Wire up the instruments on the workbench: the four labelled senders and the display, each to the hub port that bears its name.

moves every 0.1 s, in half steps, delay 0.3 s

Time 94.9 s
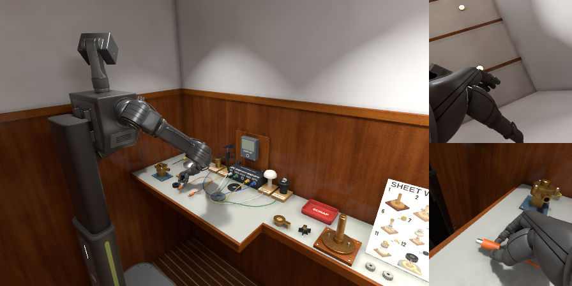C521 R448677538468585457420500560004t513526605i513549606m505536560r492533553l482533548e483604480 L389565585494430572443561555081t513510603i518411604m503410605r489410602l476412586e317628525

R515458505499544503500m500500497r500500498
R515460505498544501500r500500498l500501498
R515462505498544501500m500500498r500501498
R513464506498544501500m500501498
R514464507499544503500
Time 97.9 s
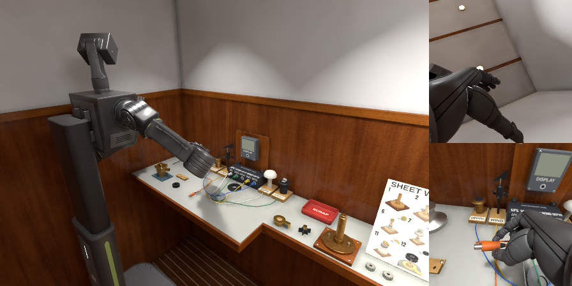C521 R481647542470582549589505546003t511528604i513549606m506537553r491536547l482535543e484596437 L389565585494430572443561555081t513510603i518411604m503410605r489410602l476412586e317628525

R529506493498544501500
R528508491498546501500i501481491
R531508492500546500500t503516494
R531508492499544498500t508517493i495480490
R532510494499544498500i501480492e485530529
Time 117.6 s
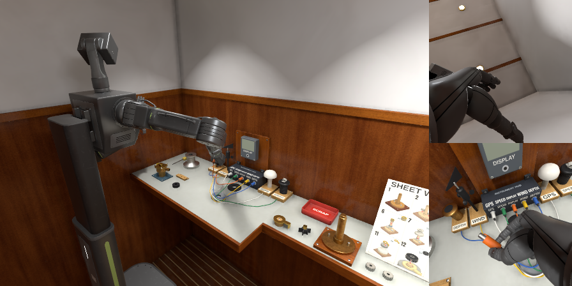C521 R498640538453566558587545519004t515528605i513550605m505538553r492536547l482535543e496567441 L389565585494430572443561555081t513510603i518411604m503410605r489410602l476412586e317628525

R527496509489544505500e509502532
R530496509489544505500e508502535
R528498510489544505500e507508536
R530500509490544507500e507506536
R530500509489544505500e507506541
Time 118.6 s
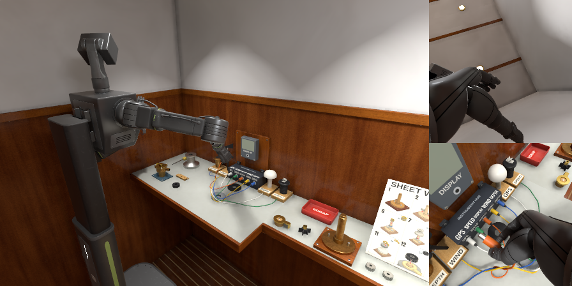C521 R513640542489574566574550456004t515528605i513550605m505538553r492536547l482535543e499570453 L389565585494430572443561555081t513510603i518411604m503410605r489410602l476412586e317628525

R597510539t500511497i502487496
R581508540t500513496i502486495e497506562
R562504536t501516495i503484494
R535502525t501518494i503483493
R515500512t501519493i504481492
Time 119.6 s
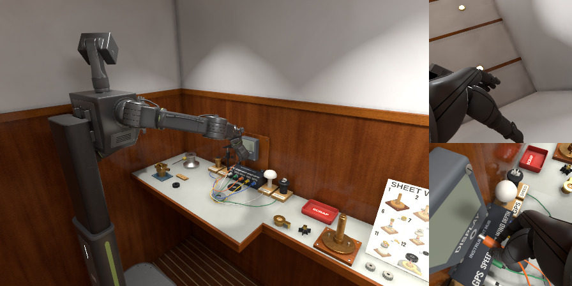C521 R539643553498576565565551443003t515528605i513550605m505538553r492536547l482535543e499573472 L389565585494430572443561555081t513510603i518411604m503410605r489410602l476412586e316627525

R505496504486488511500
R506496506480484518500
R506496506481482519500
R502496503485488514500
hold
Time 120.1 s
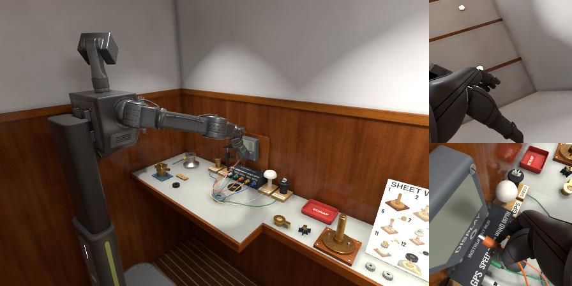C521 R540643554492579561566550444004t515527605i514550605m505538553r492536547l482535543e499572475 L389565585494430572443561555081t513510603i518411604m503410605r489410602l476412586e316627525

R497496499498498501500
hold
hold
hold
R497500499498502501500
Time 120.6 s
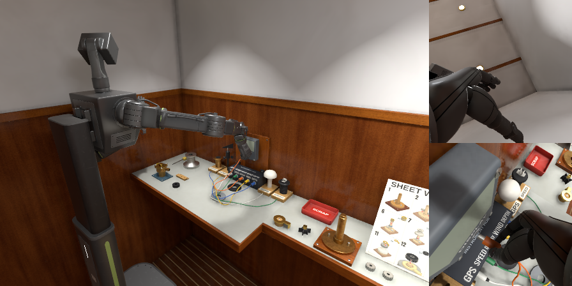C521 R540643554482582554565551444004t515527605i514550605m505538553r492536547l482535543e498572480 L389565585494431572443561555081t513510603i518411604m503410605r489410602l476412586e316627525

R497500499498504501500
R501500502498504501500
R504498507
R508498509
R508498512
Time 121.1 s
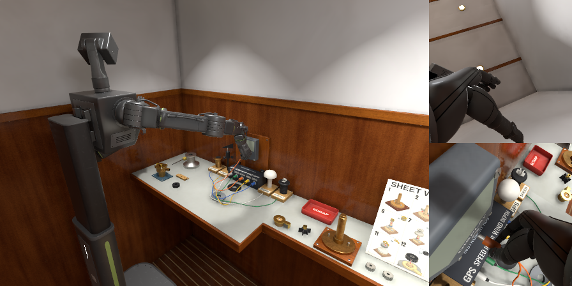C521 R540643554482582554565551443004t515527605i514550605m505538553r492536547l482535543e498572480 L389565585494430572443561555081t513510603i518411604m503410605r489410602l476412586e316627525

R505498508
hold
Rt502511497i501489496
Rt503513496i502487495
Rt503515495i503485494
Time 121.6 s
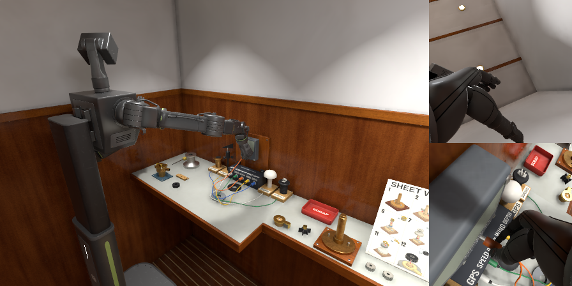C521 R542643556482583553564551443004t513527605i514550605m505538553r492536547l482535543e497573483 L389565585494430572443561555081t513510603i518411604m503410605r489410602l476412586e316627525

Rt503519493i503481492
R502496503t504522491i504478490
R504494509i500477488
R504494514i498476488
R503494512t507522491i503478489
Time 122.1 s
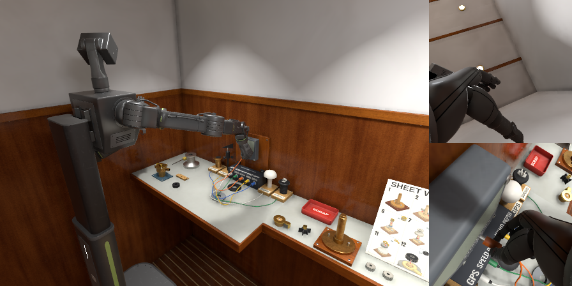C521 R542644556482583553564551442003t514528605i520549606m505538553r492536547l482535543e497573484 L389565585494430572443561555081t513510603i518411604m503410605r489410602l476412586e317628525

hold
hold
hold
Rt509522491i504479491
hold
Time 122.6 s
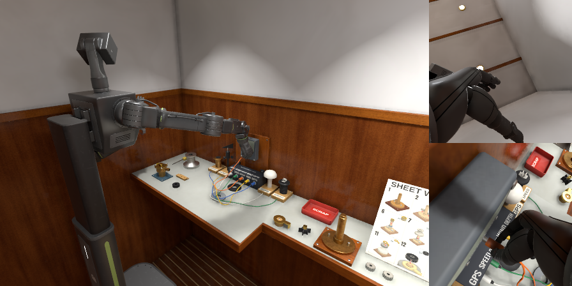C521 R543643557482583553564551442003t511528604i513549605m505538553r492536547l482535543e496573486 L389565584494430572443561555081t513510603i518411604m503410605r489410602l476412586e317628525

Rt509526488i505475488
R504500507t510532483i507469482
Rt509533482i508468481
R504500507t509534482i508467480
R505498508
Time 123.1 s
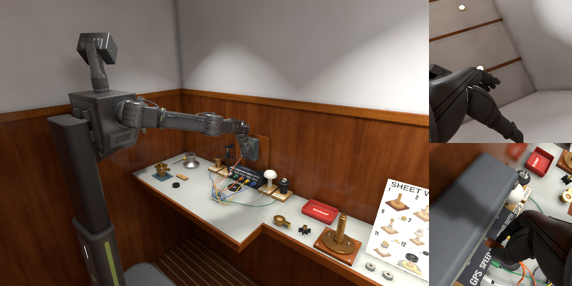C521 R543643557482583553564551443003t513529604i513550605m505538553r492536547l482535543e496573486 L389565585494430572443561555081t513510603i518411604m503410605r489410602l476412586e317628525

R507498510
R507498510t510534481
hold
hold
hold
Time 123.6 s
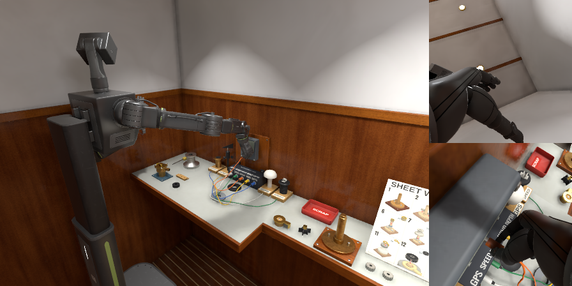C521 R543643558482583553564551442003t512529604i513549605m505538553r492536547l482535543e496574487 L389565584494430572443561555081t513510603i518411604m503410605r489410602l476412586e317628525

R501500504t506518493i503482492
R497498499t500499500i500499500
R495498496500500500500i500501500
R494498494501500497500t500499500i500501500
R488500489506508491500t501499500i500501500
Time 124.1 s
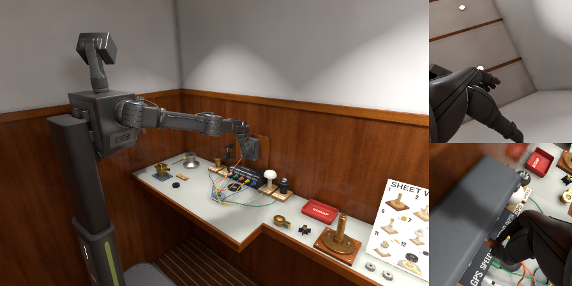C521 R543643558482583553564551443003t512528604i513550605m505538553r492536547l482535543e496574488 L389565584494430572443561555081t513510603i518411604m503410605r489410602l476412586e317628525

R481500481515516483500t501498500i500502500
R475502476522522479500t500497499i499503499
R475502476524522478500t500497500i500502500e512496442
R480502484517516486500i500501500m500500502r500500501l500500501
Rm500498503r500499503l500499503
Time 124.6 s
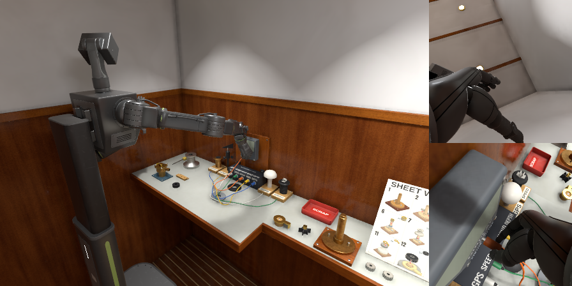C521 R542643556490581558564550441008t512525604i513553606m505538553r492536547l482535543e498573481 L389565585494430572443561555081t513510603i518411604m503410605r489410602l476412586e316627525

Rt501501500m500497505r500498506l501497504
Rm500499505l500499503
Rr500500503
Rm500501502r500500503l500500501
Rm500500502r500500502l500500501
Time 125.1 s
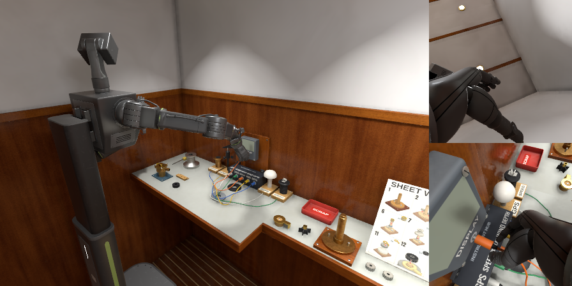C521 R540644554502575566563550440010t512523604i513555605m506535557r492534551l482533546e499572473 L389565585494430572443561555081t513510603i518411604m503410605r489410602l476412586e317628525

R497496499r500500502l500500501
R497496499m500500502l500500501
Rl501499502
Rl501499502
Rm500501501
hold
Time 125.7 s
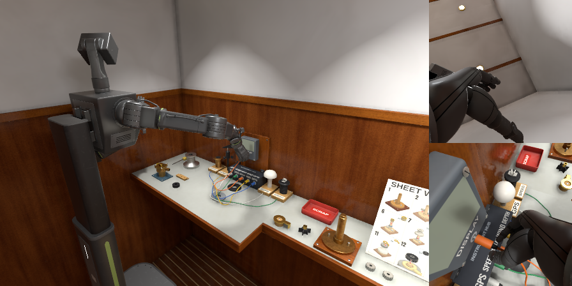C521 R540643554502576566563550440009t513524604i513555605m506536562r492534555l482533550e499572473 L389565585494430572443561555081t513510603i518411604m503410605r489410602l476412586e316628525

hold
R498502501501500497500t500504500i500495500
R498504501
R498504501t500504500i501494500
R497500499502500499500t500504500i501494500
Rt500504500i501494500
R497498499t500504500i501494499
Rt500501500i500496499
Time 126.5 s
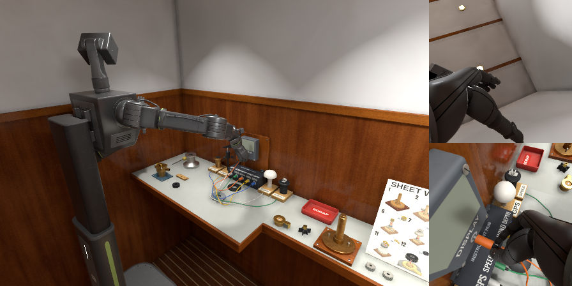C521 R540644554503575566563550440002t513528604i514548606m506537562r492534555l482533550e499573473 L389565585494430572443561555081t513510603i518411604m503410605r489410602l476412586e316628525

Rt500506498i501493497m500500498r500500499l500500499
Rm500500497r500500497l500500498
Rt500508497i501492497
Ri501491498m500500497l501500498
R501496502r500500498l501501498
R504490507i502490497m500500497r500500498
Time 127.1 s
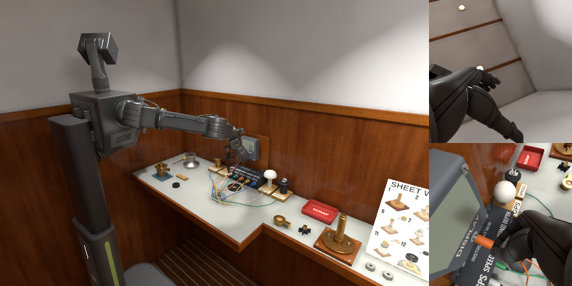C521 R540644554503575566563550441000t513530604i514546605m506537560r492534553l482533548e499573473 L389565585494430572443561555081t513510603i518411604m503410605r489410602l476412586e317628525

R506488513t501509498r500500498l500500498
R509488518i502489496m500500497r500500498l500500498
R513492523t502510497r500500498
R515494526i502487495m500500498r500501498
R515496526m500501498l500501499
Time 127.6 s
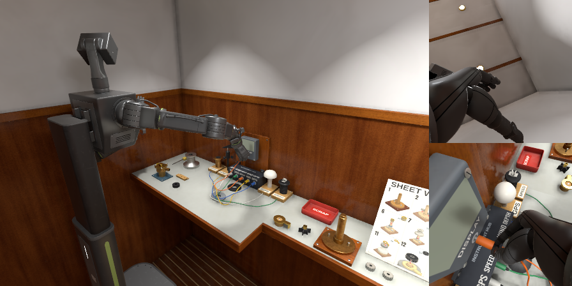C521 R540643554503575566563550440000t512531604i513547606m506537556r492534550l482533545e499573474 L389565584494430571443561555081t513510603i518411604m503410605r489410602l476412586e317628525

R512498526502500499500
hold
Ri503484495r499501499l500501499
hold
hold
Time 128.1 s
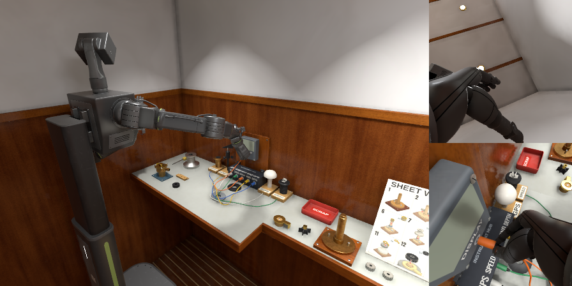C521 R541642555503576565562550440000t511533604i513549607m506538553r492535548l482534544e498573477 L389565583494430571443561555081t513510603i518411604m503410605r489410602l476412586e317628525

R503496508
R499498498
R494498494
R493498493i502486495
Rt501507498m500500501
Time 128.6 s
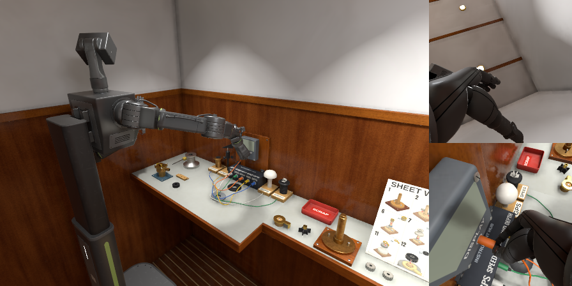C521 R541643555503575566562550440000t511533604i513549607m506538553r491536547l482535543e499573476 L389565584494430571443561555081t513510603i518411604m503410605r489410602l476412586e317628525

R493496497
Ri502488496l500500501
hold
hold
R496496498t500507498i502489496
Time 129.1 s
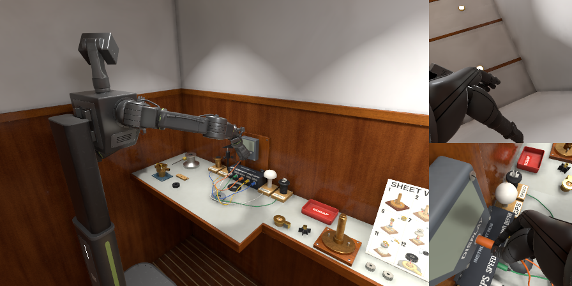C521 R541643555503575566563550440000t513531604i513547606m506538554r491536548l482535543e499573474 L390565585494430572443561555081t513510603i518411604m503410605r489410602l476412586e316628525

R498492494t500499500i501497499m500499502r500500501l500500501
R497482485501500497500t499486501i499513501m500500505r500499503l501498503
R494470473501498494500t500477500i499524499r500498506l501497504
R491462453501494487500t500479500i499524499m500500505l501498505
R488460434502490482500m500500502r500500504e506472417
R482466414502484475500i500505499m500499503r500500502e501472399
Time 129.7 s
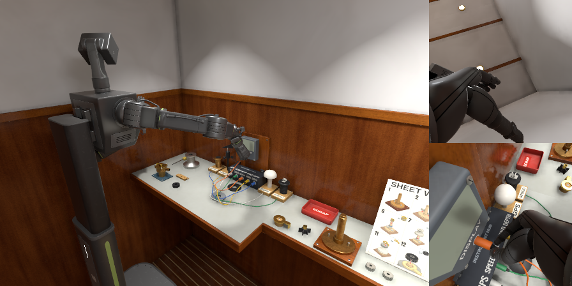C521 R541641553504575566564549441016t512520605i513558607m506538558r491534551l482533546e499572471 L389565585494430572443561555081t513510603i518411604m503410605r489410602l476412586e316628525

R479474402504482469500r500500502
R476482397501480466500
R474486398503480465500
R471488397503480465500
R471490397504480466500
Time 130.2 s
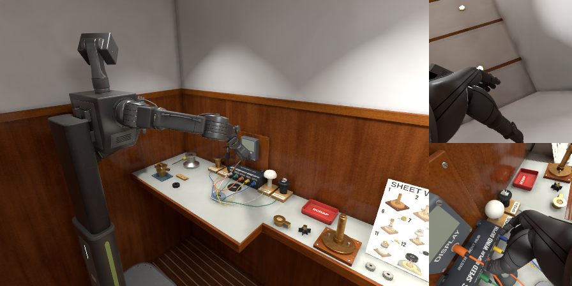C521 R538634537510573568576538448035t513507605i513572605m506536562r491534555l482532550e500567454 L389565585494430572443561555081t513510603i518411604m503410605r489410602l476412586e316628525

R472490402504482469500
R475492414502484475500
R482492443
R490496473500496493500
hold
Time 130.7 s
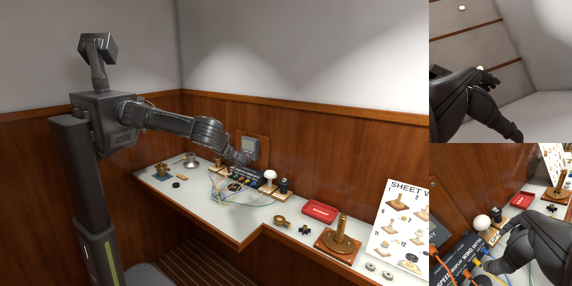C521 R533632513519567572591516461035t513507605i513572605m506536562r491534556l482532550e491563427 L389565585494430571443561555081t513510603i518411604m503410605r489410602l476412586e317628525

hold
R498498501
hold
hold
hold
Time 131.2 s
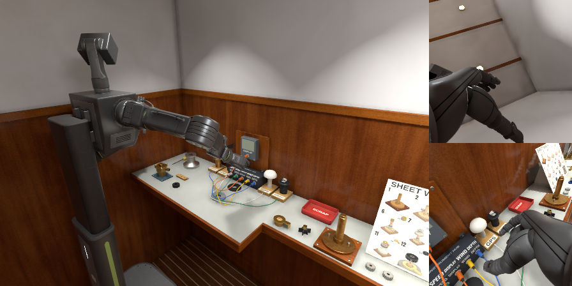C521 R532632510519566572592514463035t513507605i513572605m506536562r491534556l482532550e490562424 L389565585494430572443561555081t513510603i518411604m503410605r489410602l476412586e317628525

hold
hold
hold
hold
hold
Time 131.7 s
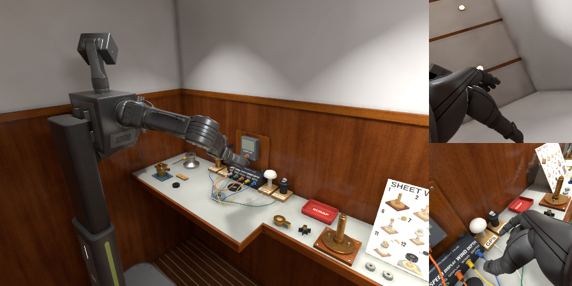C521 R532632510519566572592514463035t513507605i513572605m506536562r491534556l482532550e489562424 L389565585494430572443561555081t513510603i518411604m503410605r489410602l476412586e317628525

hold
hold
hold
hold
hold
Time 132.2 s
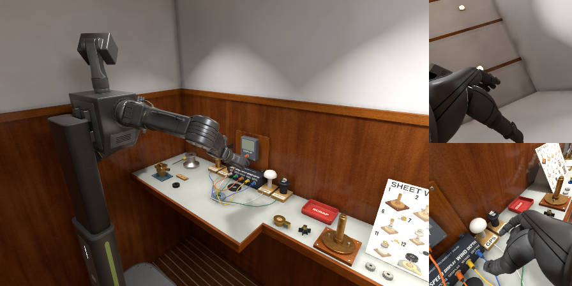C521 R532632510519566572592514463035t513507605i513572605m506536562r491534556l482532550e490562424 L389565585494430572443561555081t513510603i518411604m503410605r489410602l476412586e317628525

R497498499
done
